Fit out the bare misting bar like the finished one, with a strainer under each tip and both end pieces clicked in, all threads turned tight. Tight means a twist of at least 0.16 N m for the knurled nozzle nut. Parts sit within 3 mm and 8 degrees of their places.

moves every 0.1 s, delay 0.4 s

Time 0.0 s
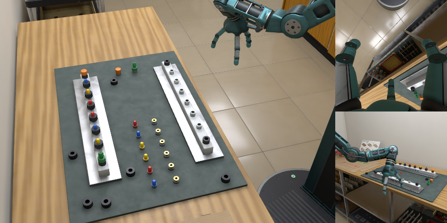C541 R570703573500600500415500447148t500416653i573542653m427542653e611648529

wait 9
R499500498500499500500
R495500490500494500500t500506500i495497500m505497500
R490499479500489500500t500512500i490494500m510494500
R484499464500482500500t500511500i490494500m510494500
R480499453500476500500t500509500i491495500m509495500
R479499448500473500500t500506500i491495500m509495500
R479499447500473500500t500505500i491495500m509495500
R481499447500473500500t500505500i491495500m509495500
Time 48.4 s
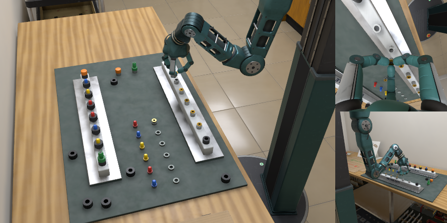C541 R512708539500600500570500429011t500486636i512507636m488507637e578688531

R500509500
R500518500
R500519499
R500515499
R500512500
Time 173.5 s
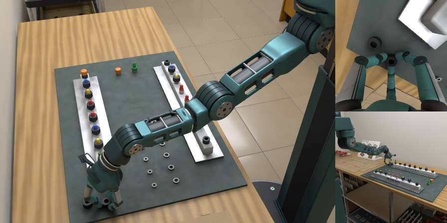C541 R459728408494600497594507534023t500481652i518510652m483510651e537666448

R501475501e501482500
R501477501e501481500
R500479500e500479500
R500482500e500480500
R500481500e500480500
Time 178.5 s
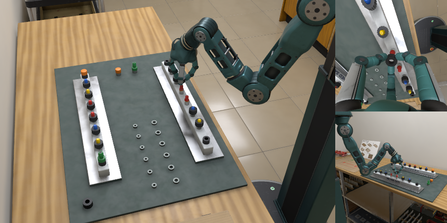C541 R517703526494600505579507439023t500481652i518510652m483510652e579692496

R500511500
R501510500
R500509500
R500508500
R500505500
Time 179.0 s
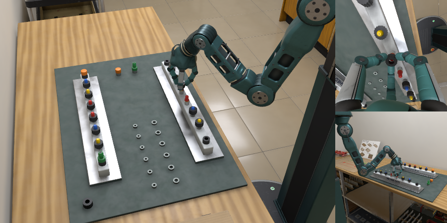C541 R517710526495600505579507439023t500481652i518510652m483510651e583693495

Rm514492493
hold
hold
R500501500500516500500
R500501500500532500500
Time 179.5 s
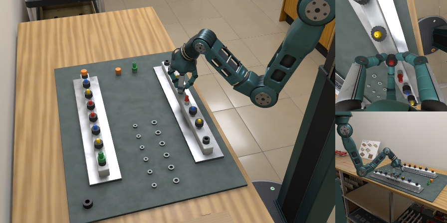C541 R517713526494600505579507439023t500481652i518510651m483510651e585694494

R499501499500539500500
R499500500500539500500
R499499500500535501500
R498499500500529500500
R498499499500517500500
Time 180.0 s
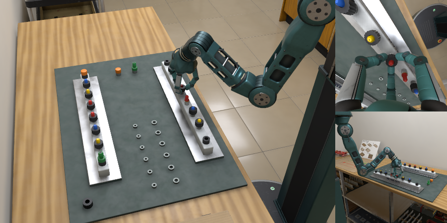C541 R517714526496600505564507423023t500481652i518510651m483510651e584694493

hold
hold
R499499500500501500500t500509496i489494495m511494495
R499499500500503500500t500503499i496498499m504498499
Rt500499500i501500500m499500500
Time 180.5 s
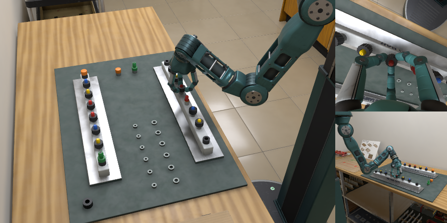C541 R517714526499600507514507401023t500481652i518510651m483510651e576691493

R499498499t500499500
R499492499500498500500t500498500i501501500m499501500
R498485499500497500500t500498500i501501500m498501500
R491478497t500494500i504502500m495503500
R484473494500498500500t500494500i505503500
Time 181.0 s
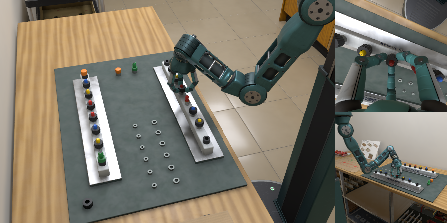C541 R517714526500600507511507401025t500480652i519511652m482510652e575691493

R477470488501496500500i503502500m496502500
R472469481501493500500
R469469474501490500500
R467470469501487500500
R467473464501484500500
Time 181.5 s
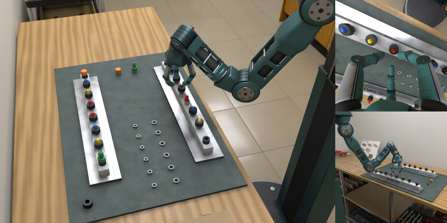C541 R512703524499600507515507401037t500473653i524514652m478513652e568688493

R467475462501481501500
R468478460501479501500
R469480459501477501500
R469482458501476502500
R469483456501474502500
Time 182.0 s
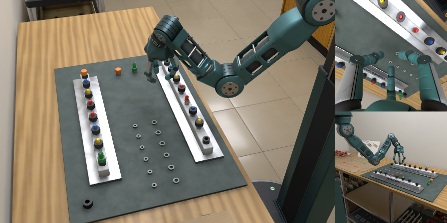C541 R497689510498600509534509406039t500472652i524514652m476514652e552678488

R470484455501473502500
R471485455501473502500
R472487454500473503500
R473488453500473503500
R473489453500474503500
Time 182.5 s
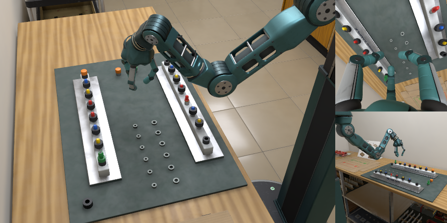C541 R478677485492599509573512433039t500472652i524514652m476514652e543669477

R473490453500475503500
R474491451500475502500
R476491451499477502500
R477492451499479502500
R478493450499481502500
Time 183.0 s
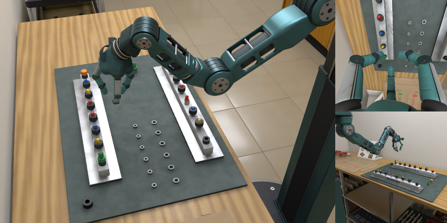C541 R463671460484599505596516476039t500472652i524514652m476514652e538660468

R479493449499484502500
R482494448499487502500
R487495449499490502500
R492497453499493502500
R498498464
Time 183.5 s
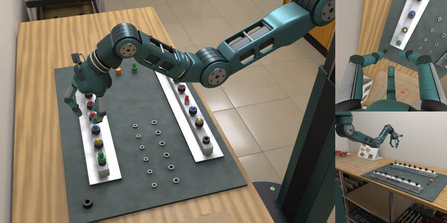C541 R450666433482598498597518514039t500472652i524514652m476514652e533646459

R502499476499499501500
R502500489
R500500498500500500500
hold
hold
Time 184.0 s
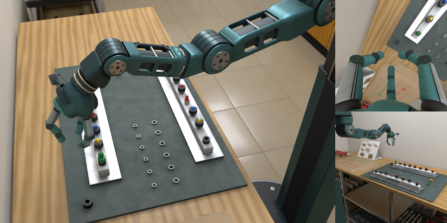C541 R446664411480598495594520527039t500472652i524514652m476514652e531626448

hold
hold
R500501500
R500505500e500505500
R500510500e500511500
R500515500e500516500
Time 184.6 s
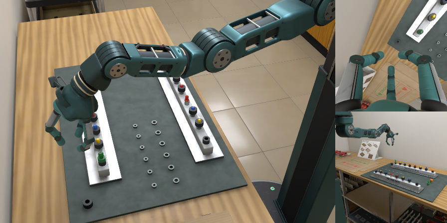C541 R446664408480598494594521528039t500472652i524514652m476514652e531624446

R500519500e500520500
R500524500e500523500
R500528500e500526500
R500528500e500526500
R500525500e500524500
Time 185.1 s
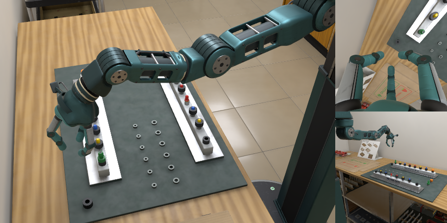C541 R446669408480598494594521528039t500472652i524514652m476514652e531629446

R500523500e500523500
R500520500e500522500
R500522500e500523500
R500523500e500523500
R500523500e500523500
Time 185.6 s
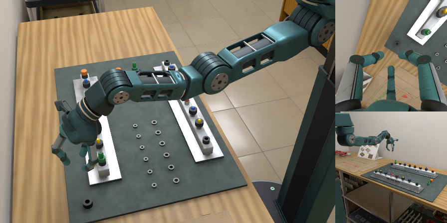C541 R446684408480598494594521528039t500472652i524514652m476514652e531642447

R500522500e500523500
R500523500e500523500
R500523500e500523500
R500522500e500523500
R500522500e500523500
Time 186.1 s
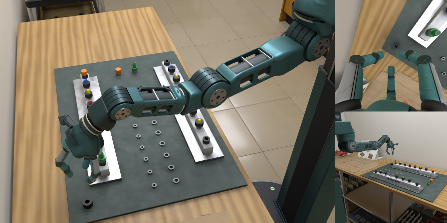C541 R446695408480598494594521528039t500472652i524514652m476514652e531654446

R500522500e500523500
R500523500e500523500
R500522500e500523500
R500520501e500522500
R500515500e499519500
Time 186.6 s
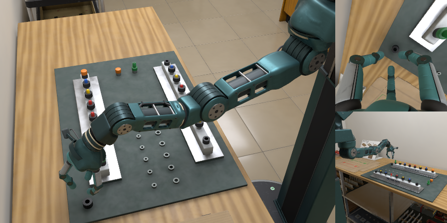C541 R446707408480598494594521527039t500472652i524514652m476514652e531666446

R500510500
hold
hold
hold
hold
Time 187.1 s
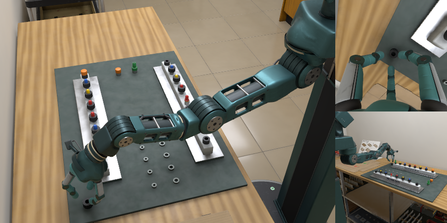C541 R446718408480598494594521527039t500472652i524514652m476514652e531678446

hold
R500501500
hold
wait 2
R499506501
R499513501
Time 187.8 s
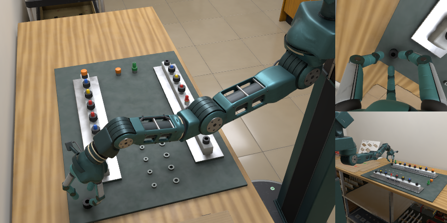C541 R446719408480598494594521528039t500472652i524514652m476514652e531679446

R499518501
R500518500
R500515500
R500511500
hold
hold
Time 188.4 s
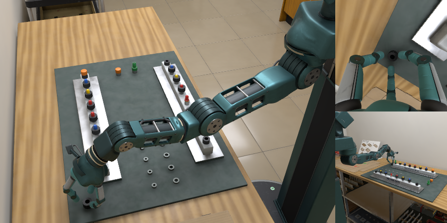C541 R446723408480598494594521528039t500472652i524514652m476514652e531681447

hold
Ri500500501m499500501
Rt500505500i497498501m503498501
hold
R500502500t500505500i495497500m504497500
Rt500505500i495497500m505497500
Rt500505500i495497500m505497500
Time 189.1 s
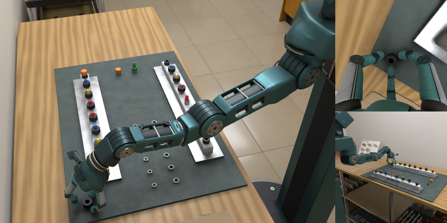C541 R446728408480598494594521527039t500472652i524514652m476514652e532682447

Rt500505500i495497500m505497500
Rt500501500i498499499m502499499
Rt500505497i492495496m508495496
Rt500510494i486492492m514492492
Rt500514493i483490490m518490490
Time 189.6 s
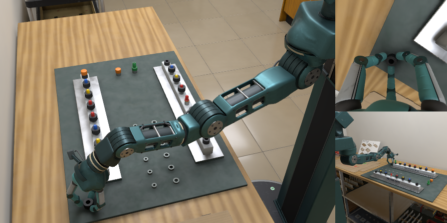C541 R446728408480598494594521527027t500480653i519511653m480512653e532683447

Rt500513494m517490491
Rt500512495
Ri484491492
hold
hold
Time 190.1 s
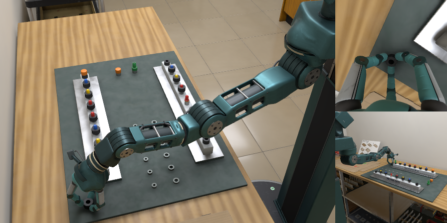C541 R446728408480598494594521527023t500482652i517510652m482511652e532683447

R499500500
R499496500
R499491500e500493501
R500485500e500488501
R500480500e501482501
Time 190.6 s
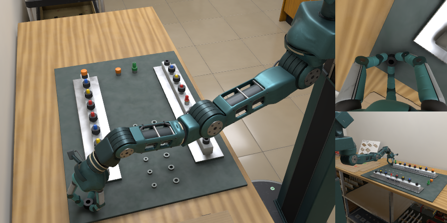C541 R446728408480598494594521527023t500482652i517510652m482511652e532683447

R501477500e500480500
R500476500e500479501
R500478500e500480500
R500480500e500481500
R500482500e500482500
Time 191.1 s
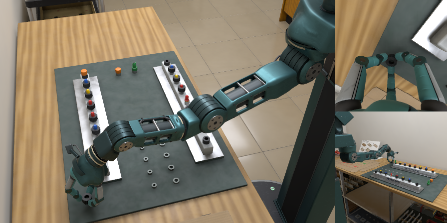C541 R446721408480598494594521527023t500482652i517510652m482511652e532677447

R500484500e500483500
R500484500e500483500
R500483500e500483500
R500483500e500484500
R500484500e501484501
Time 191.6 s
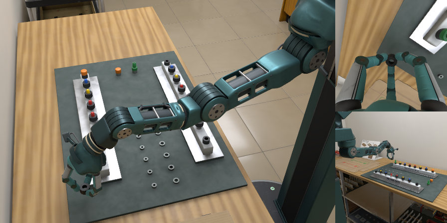C541 R446711408480598494594521528023t500482652i517510652m482511652e532667447

R500482500e500482500
R500482500e501482501
R500482500e501481501
R500481500e500480500
R500482500e500482500
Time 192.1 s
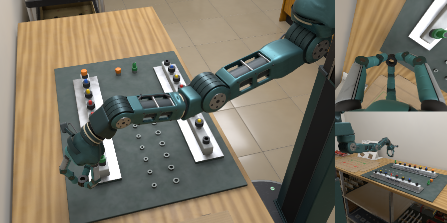C541 R446701408480598494594521528023t500482652i517510652m482511652e532658447

R500482500e501483501
R500482500e501482501
R500481500e500481500
R500482500e501482501
R500481500e500482500
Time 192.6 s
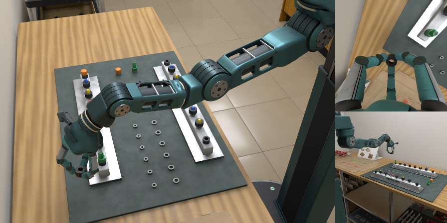C541 R446691408480598494594521527023t500482652i517510652m482511652e532648447

R500482500e501483501
R500483500e501483501
R500483500e501482501
R500482500e500482501
R500483500e501483501
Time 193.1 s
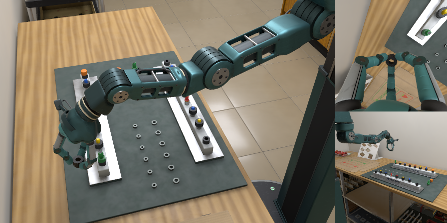C541 R446681408480598494594521527023t500482652i517510652m482511652e532638447

R500484500e501484501
R500487500e500485501
R500491500e501488501
R500495501e501493501
hold
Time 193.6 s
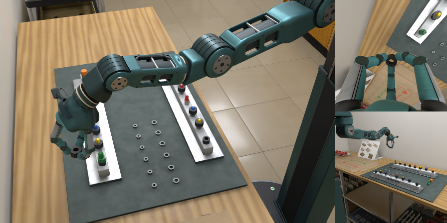C541 R446672408480598494594521528023t500482652i517510652m482511652e532629447

R500500500
hold
hold
R506499508
R513500518
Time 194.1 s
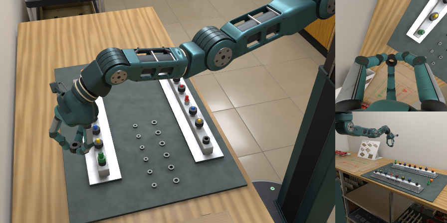C541 R446669408480598494594521527023t500482652i517510652m482511652e532623447

R520502528500502500500
R525502533500504500500
R529504538500505499500
R531506541500507499500
R532507543500509499500
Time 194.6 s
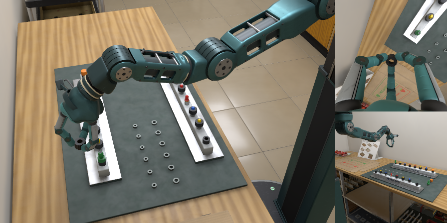C541 R449669413480598494594521527023t500482652i517510652m482511652e533632449

R532508543500511499500
R532509542501512499500
R531510542501513499500
R531511542500514499500
R531512542500514499500
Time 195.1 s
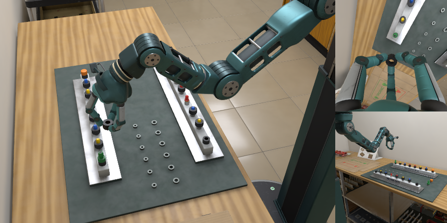C541 R465671434479598496597522515023t500482652i517510652m482511652e542656459

R531512542501515499500
R531513542501516499500i484491491m516490492
R530514542501515499500
R530515541500515499500
R530516541500514500500
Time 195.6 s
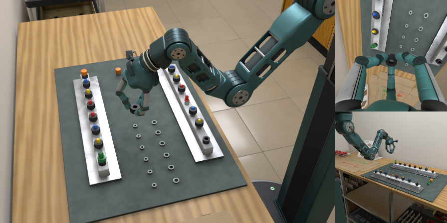C541 R480676454479598500598521494023t500482652i517510652m482511652e553671468

R530517540501514500500
R530518540501513499500
R530518540501511499500
R529519539500509500500
R529521539500508500500
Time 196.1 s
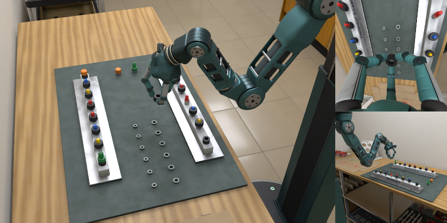C541 R498685478480598506591521466023t500482652i517510652m482511652e566682477

R527522537501507499500
R525522533501505499500
R519519525
R513514517500501500500
R506507509
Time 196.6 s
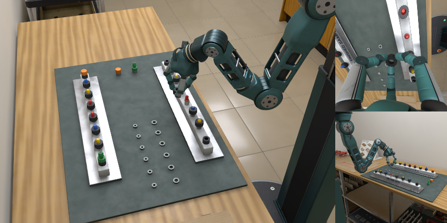C541 R514696500482598510584521449023t500482652i517510652m482511652e584689485

R502502503
R500501500501500500500
R500500500
R500500500
R500505500
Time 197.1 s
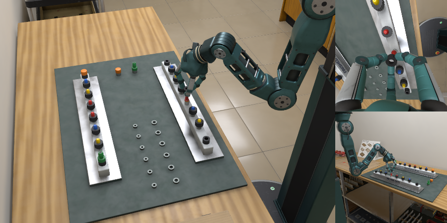C541 R521703510483598511582521446023t500482652i517510652m482511652e597691488

R500513500
R500516500
R500514500
R501512500
R500510500
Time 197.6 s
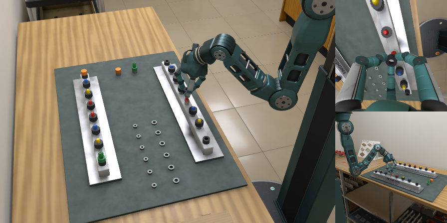C541 R521705510483598512582521447023t500482652i517510652m482511652e598692487

R500509501
R500508500
R500506500
hold
hold
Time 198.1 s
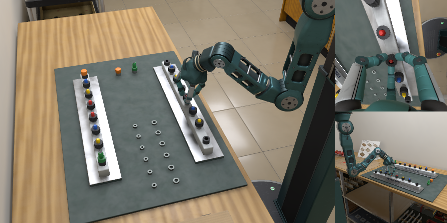C541 R521711510483598512582521447023t500482652i517510652m482511652e602692487

R500502499500516500500
R499502499500532500500
R498501499500539500500
R498500499500539500500
R498500499500536500500
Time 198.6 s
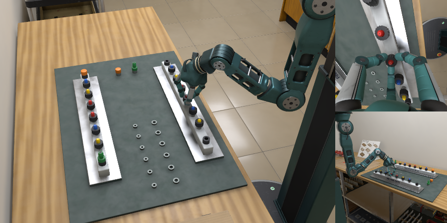C541 R521713510482598512582521447023t500482652i517510652m482511652e604692487

R498500499500530500500
R498500499500517500500
R499500499500506500500
Rt500513493i484491492m515490492
hold
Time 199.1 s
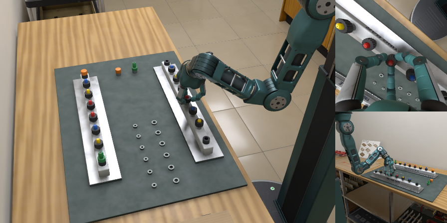C541 R522713510493598519535521409023t500481652i517510652m482511652e591691486

Rt500510496i488493495m511492495
Rt500503499i496498499m504497499
Rt500499500i501500500m499500500
Rt500499500
R499501500t500499500i501501500m498501500
Rt500498500i501501500m498501500
Rt500494500i505503500m495503500
Rt500492500i507504500m495503500
Rt500494500
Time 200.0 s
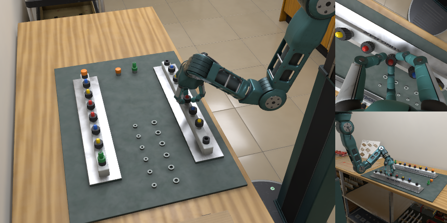C541 R522713510496598520520521404026t500479653i519511652m481511652e587690485

Ri503501500
hold
hold
R500499500
R500496500e500495500
